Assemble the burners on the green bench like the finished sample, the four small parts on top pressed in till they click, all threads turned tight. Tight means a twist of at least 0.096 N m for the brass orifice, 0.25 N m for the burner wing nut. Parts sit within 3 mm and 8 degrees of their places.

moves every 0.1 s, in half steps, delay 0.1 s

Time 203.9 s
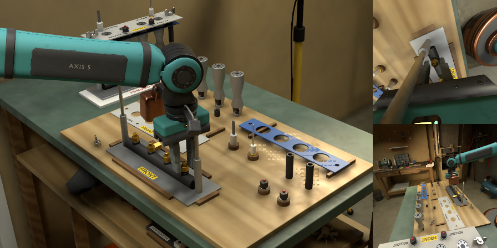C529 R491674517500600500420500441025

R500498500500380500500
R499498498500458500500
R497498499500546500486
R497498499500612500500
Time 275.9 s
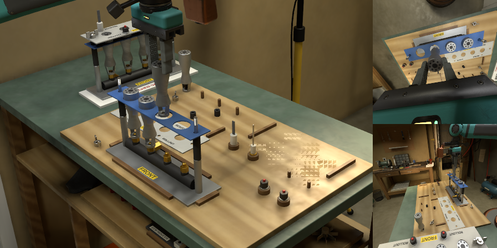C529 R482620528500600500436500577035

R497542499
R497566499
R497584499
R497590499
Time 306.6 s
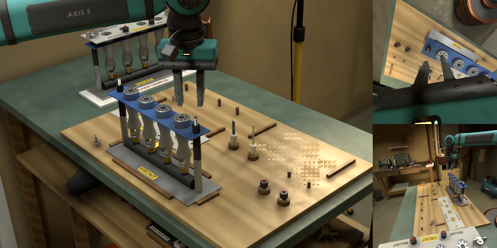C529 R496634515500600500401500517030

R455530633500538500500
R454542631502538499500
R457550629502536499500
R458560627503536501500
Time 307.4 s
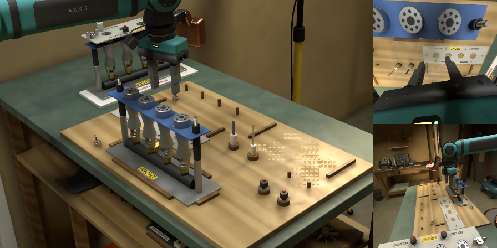C529 R481649563500600500420500560050

R467594595502526499500
R473596578502522499500
R481586554502516499500
R488570531
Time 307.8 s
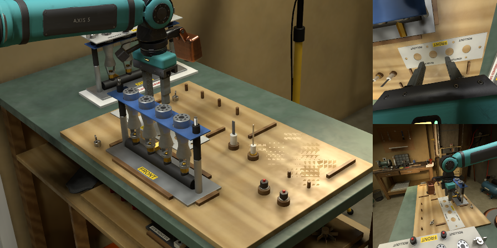C529 R475666581500600499431501573050

R493544511503504501500
R497520502
hold
hold
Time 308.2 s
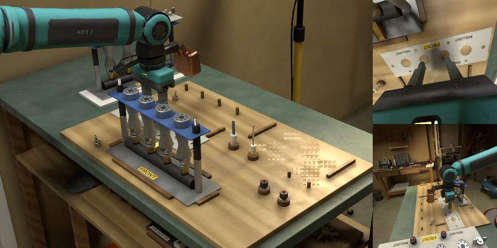C529 R474675585500600500434500575050

hold
hold
hold
R500498496
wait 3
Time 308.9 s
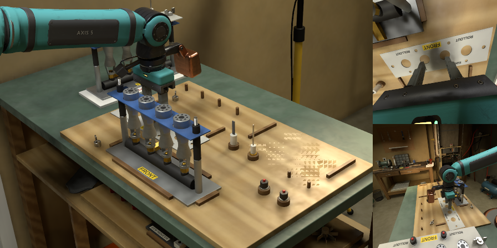C529 R474676585500600500435500576050

R500514500
R500528500
R500538500
R499534498
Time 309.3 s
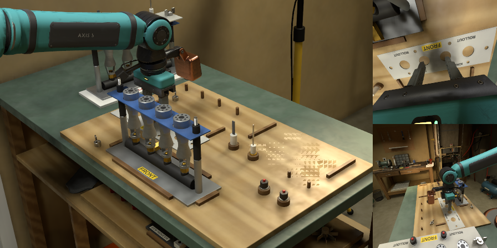C529 R474679585500600500435500576050

R499528498
R499522498
R499512498
hold
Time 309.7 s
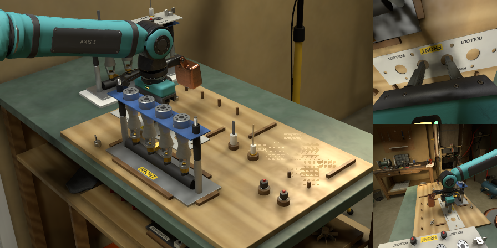C529 R474685585500600500434500576050

R499500498500500500460
R499500498500500500460
R499500498500500500464
hold
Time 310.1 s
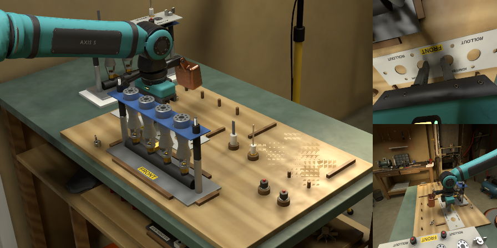C529 R474685585500600500435500576030

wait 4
R499476498
R499446498
R499400494
R498362485
R499344468
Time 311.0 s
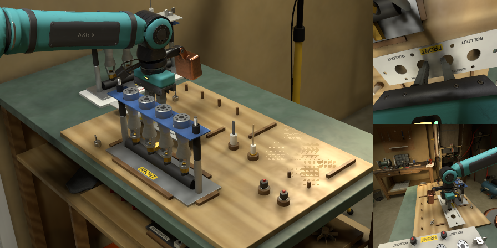C529 R474678585500600500434500576030

R501344452
R503354432500502500500
R506366414
R506382391
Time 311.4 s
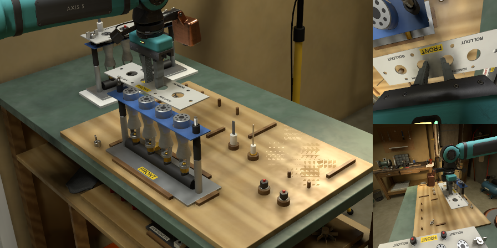C529 R475649576500600500435500576030

R507400374500502500500
R508426359
R507448355
R506478365499502498500
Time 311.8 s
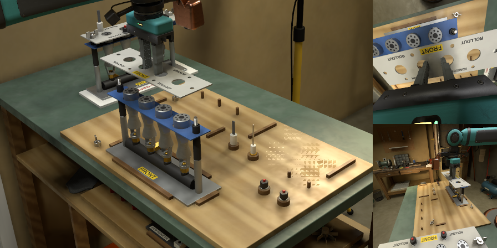C529 R476633554500600501436499576030

R504498385
R503516421497502499500
R500524451
R501520478
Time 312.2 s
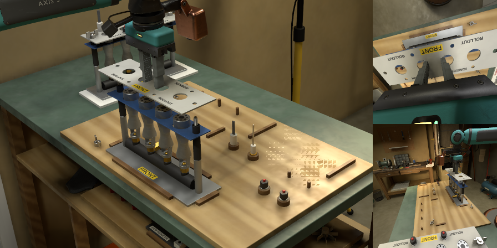C529 R477632537500600500436500577030

R499510491500500500500
hold
hold
hold
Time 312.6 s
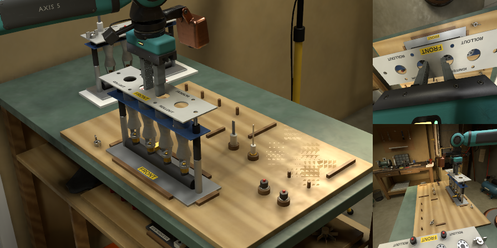C529 R477636534500600500436500577030

hold
hold
R497496499
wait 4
R497498502
R497500502
R497504502
R497504499
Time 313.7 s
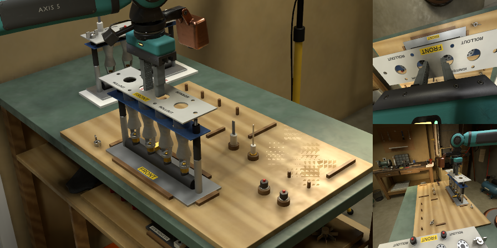C529 R477636534500600500436500577030

R497506499
R497506499
R497506499
R499504498
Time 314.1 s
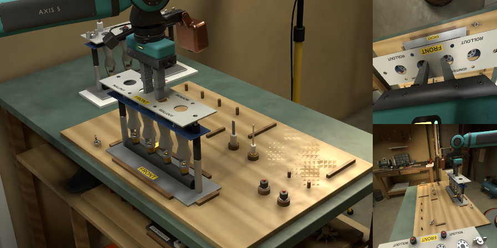C529 R477638534500600500436500577030

R499504498
R499504498
R497506499
R497506499
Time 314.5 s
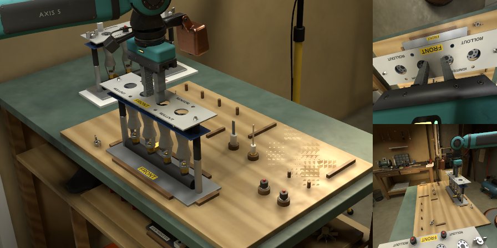C529 R477640534500600500436500577030

R497506499
R497504499
R497502499
hold
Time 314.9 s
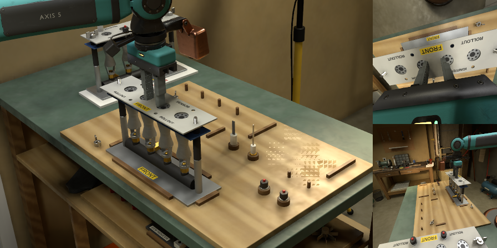C529 R477642534500600500436500577030

hold
R497494499
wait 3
R497498499500500500519
hold
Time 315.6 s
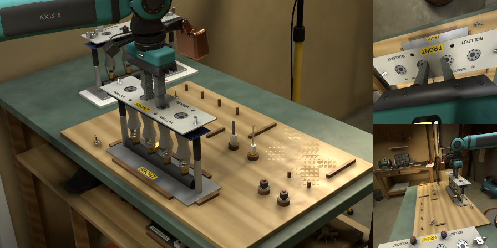C529 R477642534500600500436500577030

hold
R500498500
R498492501500498500500
R491476505500494500500
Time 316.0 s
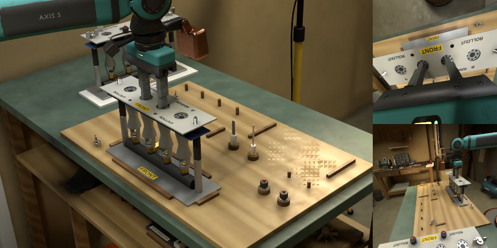C529 R477642534500600500436500577049

R477460516500478500500
R453448534500454500500
R431448552500428500485
R414456562500412500500
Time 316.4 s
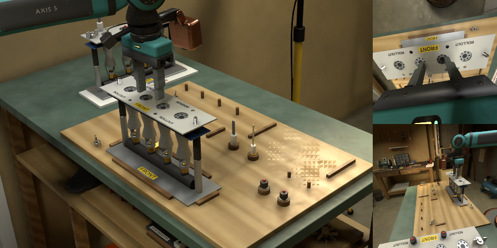C529 R474637537500600500428500569049

R406468569500404500500
R405482570501400502500
R403498571501400502500
R405518570501400502500
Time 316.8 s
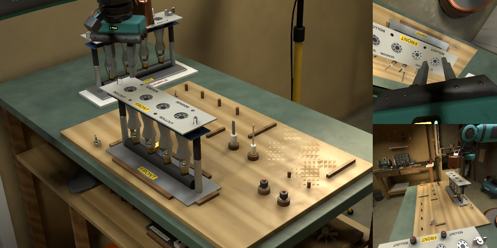C529 R460631547501600499404501527034

R410542567501406502500
R421576558501416502500
R437608546501434502500
R461634528501460502500
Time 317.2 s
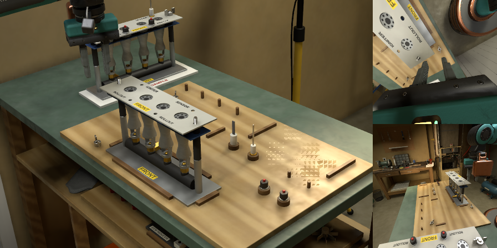C529 R443637560501600499408500462034

R481644514501482502500
R494644501
R496628498
R498598497502500499500
